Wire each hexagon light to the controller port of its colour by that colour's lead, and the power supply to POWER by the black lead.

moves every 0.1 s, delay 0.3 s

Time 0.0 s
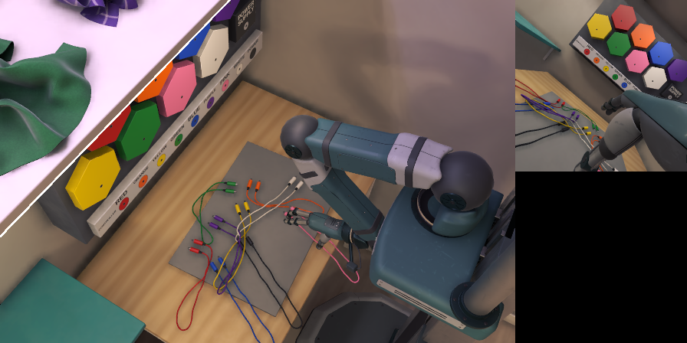C556 R536829419457588519424453545096t515488623i521606624m504606625e527733428

hold
Rm500498500
Ri498500500m500481499
Ri496500500m500456485
Ri495500500m501444462
Rm502457456
Ri498500500m502481467
Rm501495486
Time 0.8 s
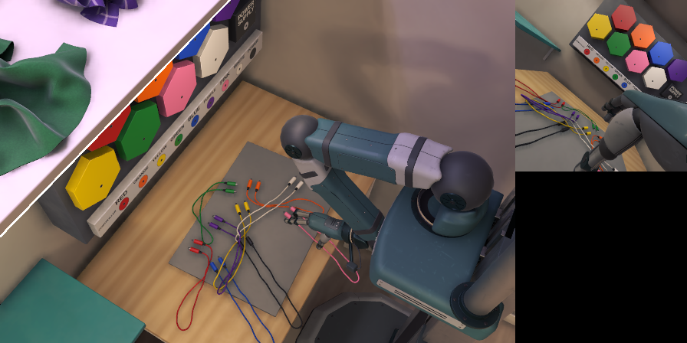C556 R536829419457588519424453545086t515488623i519605624m504574618e527733428

Rm501499493
Rt500501500i499499500m500500495
R496495501497501500500t500511501i499489501
R489489501493502500500t500514501
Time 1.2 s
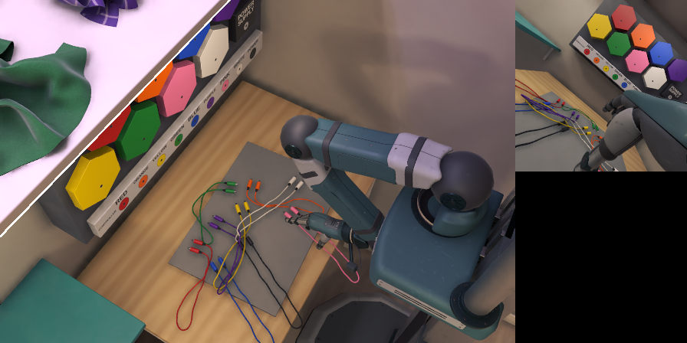C556 R536829419457588519424453545071t515488623i516605624m506544579e527733428

R480480502488504501500t500514499i500485496
R472471503483506501500t500512493i500487489
R467466504480507500500t500513486i501486483
R465464504479508500500t500511485i501489487
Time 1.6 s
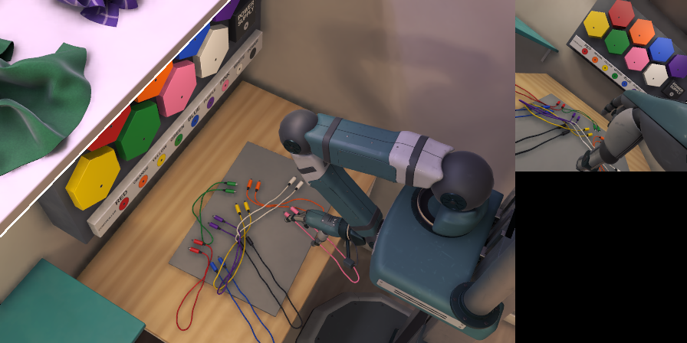C556 R533826419457589514425456550055t515499624i515595625m506544574e526729428

R466464503479509500500t501511488i501490493
R466464503480510500500t501512494i501490498
R472470503483509499500t501508497i501494499
R479478502488507499500t501504499i501495499
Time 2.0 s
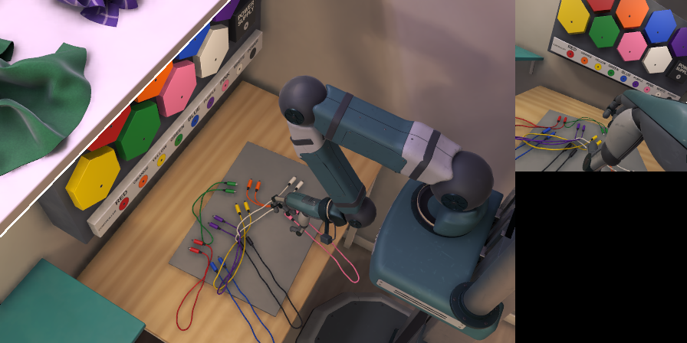C556 R519812420457590492432473569030t516515610i516577609m506544574e525699425

R488487501493504499500i500498500
R495495501
R499499500t500502500
Rt500501499i501497499
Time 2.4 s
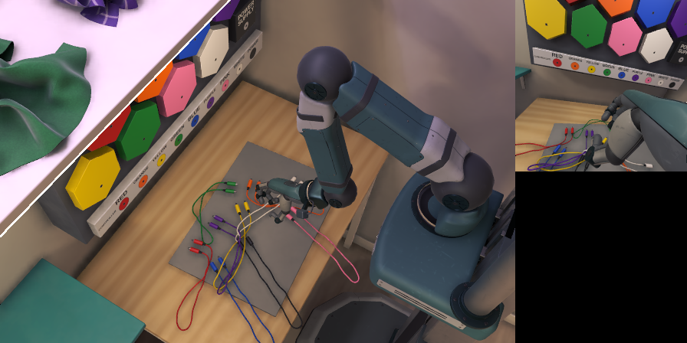C556 R508800420456587477441491580017t517524606i517569607m506544574e532674419

Rt499500500i500499500
R500502500t500502500i500497499
R500508500t500501501i499501501e500509500
R500516500i500501500e500517500
R500523500e499524501
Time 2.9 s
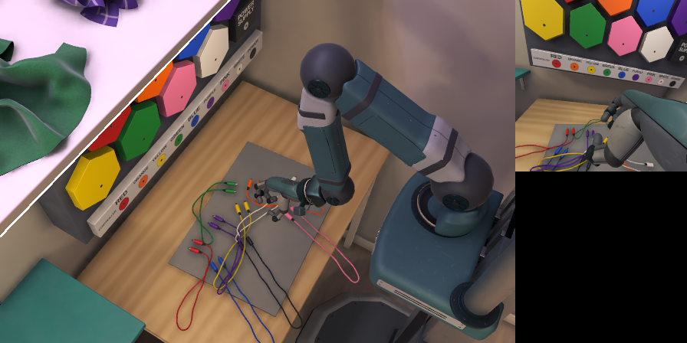C556 R507800420456587477441492581015t517525606i518566607m506544574e533672418

R500526500e497527501
R500525500e498525501
R500521500e500521500
R500519500e501520500
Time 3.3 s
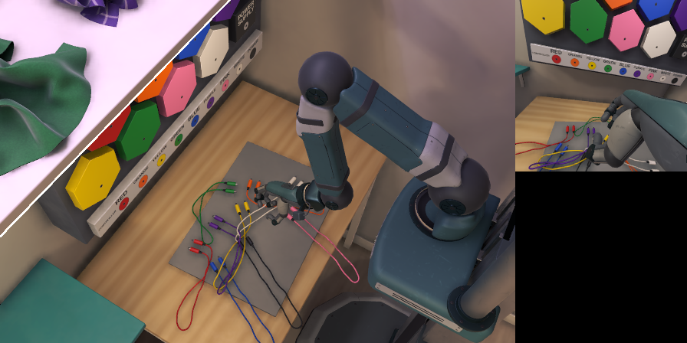C556 R507806420456587477441492581014t517526607i517567607m506544574e532678418

R500519500e500520500
R500519500e500519500
R500519500e501519500
R500516500e503515499
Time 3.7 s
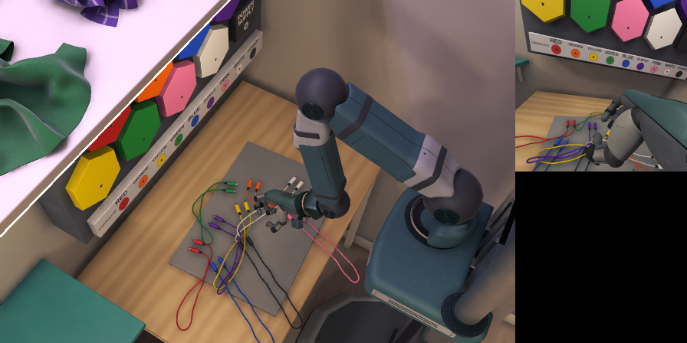C556 R507815420456587477441492581014t517526607i517567607m506544574e532688418

R500509500e504508499
hold
hold
hold
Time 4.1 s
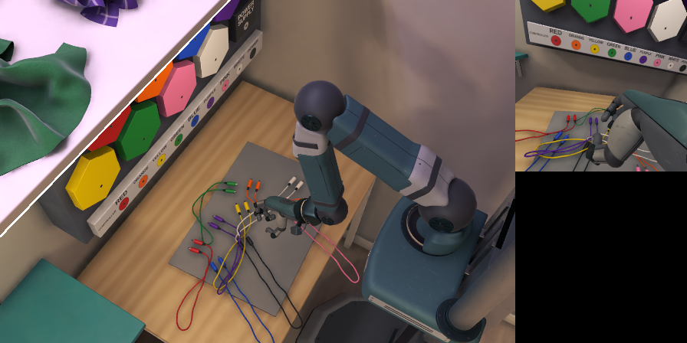C556 R507824420456587477441492581014t517526607i517567607m506544574e532696418

hold
R500500500
B504500500
B514500500
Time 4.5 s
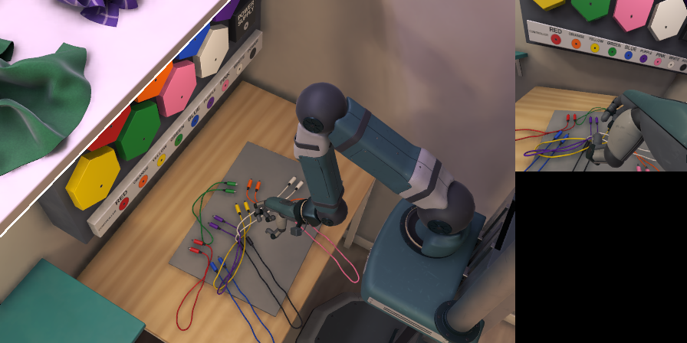C556 R507825420456587477441492581014t517526607i517567607m506544574e533697418

B522500500
B521500500
hold
hold
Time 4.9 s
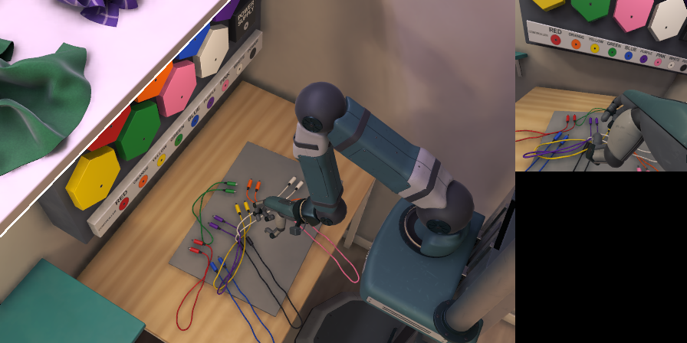C556 R506824421456587477441492581014t517526607i517567607m506544574e531697419

hold
hold
hold
hold
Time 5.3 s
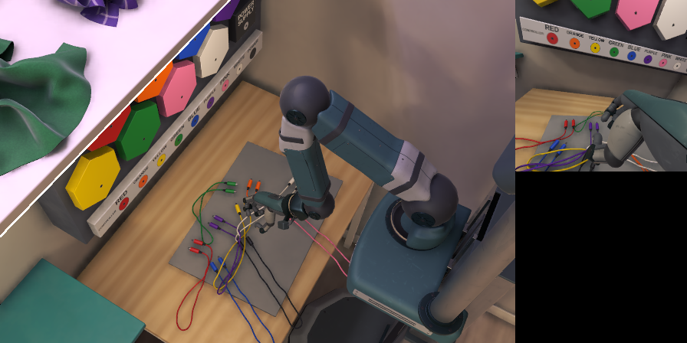C556 R500825424456587477441492581014t517526607i517567607m506544574e526697422

hold
hold
hold
hold
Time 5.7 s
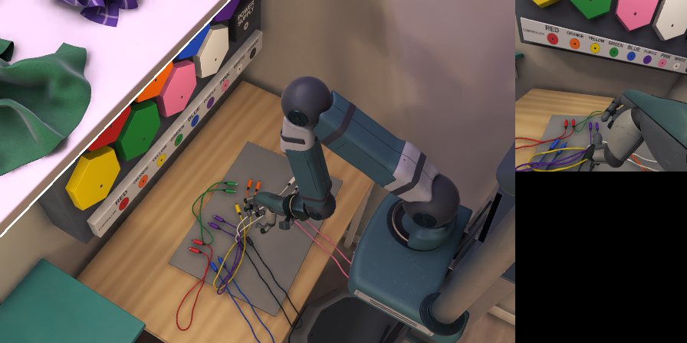C556 R501825424456587477441492581014t517526607i517567607m506544574e526697422

R494504500504495498500t499496500i499504500
R486509500509490496500
R477514500514483493500t500497500
R471518500519479491500
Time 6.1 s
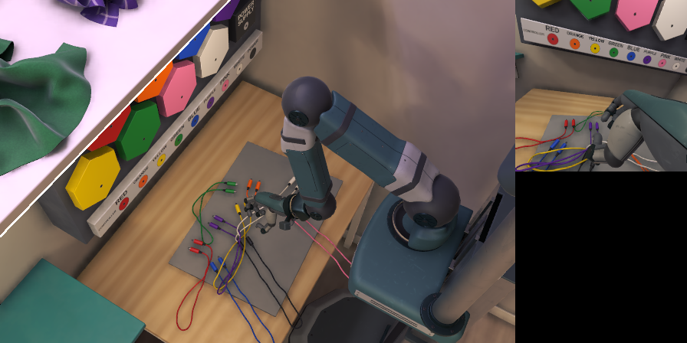C556 R501825424456587477441492581014t517526607i517567607m506544574e526697422

R468520500521476491500
R467521500522475491500
R467521499522474491500
R467521499522474491500
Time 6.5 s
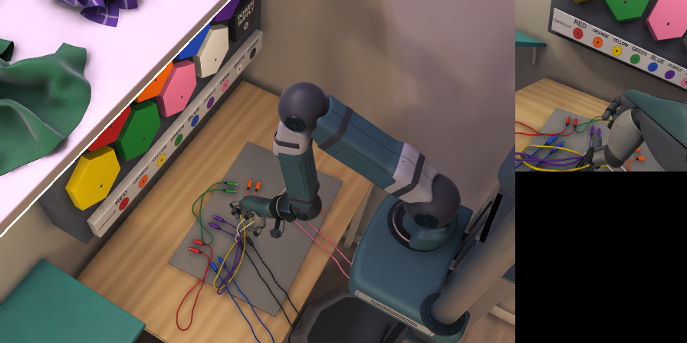C556 R492831424469594486423484562020t517523607i517571607m506544574e524699420

R467521499522475492500
R467521499522475493500
R466521498522475493500
R467522498522475493500
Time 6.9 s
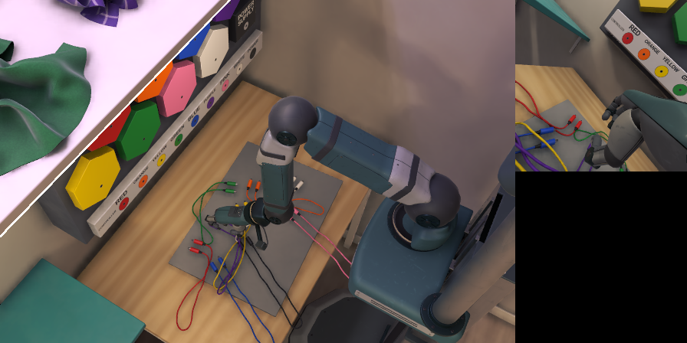C556 R478840425483598510404481523020t517523607i517571607m506544574e519706416

R471526498520477494500
R476530499516481495500
R486531499509489498500
R496528499
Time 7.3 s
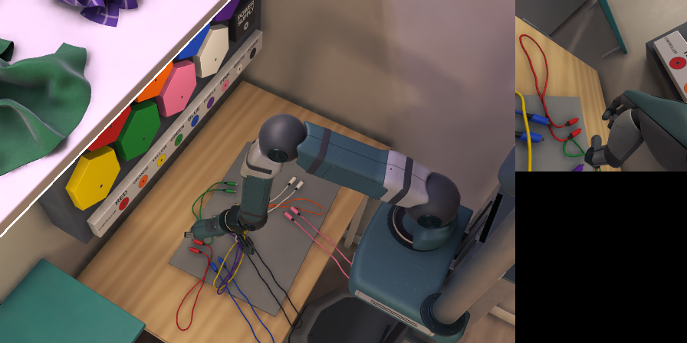C556 R466848425485593532402489486020t517523607i517571607m506544574e515715412

R500516499
R500505499500500500500
hold
hold
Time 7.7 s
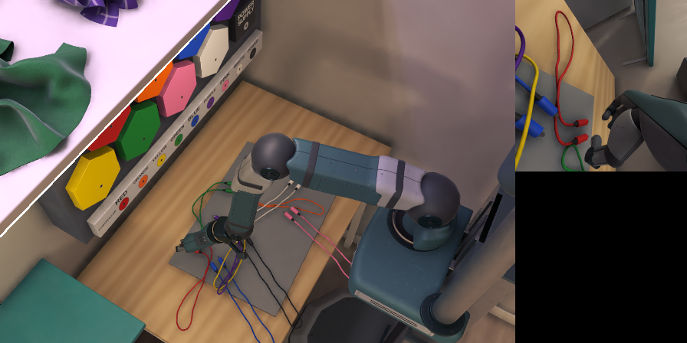C556 R457862426482587547407500463020t517523607i517571607m506544574e512729411

R499508498
R498516497
R498518498500500500500
R499515499
